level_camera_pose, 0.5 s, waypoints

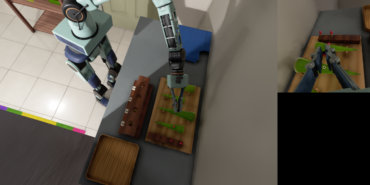R 238 786 205, 8 54 -84, -100 0 -10, 10. Base. Camera 950, 3 94 35, 100 -4 0
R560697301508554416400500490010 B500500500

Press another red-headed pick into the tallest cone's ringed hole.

R563697304508554416400500490000
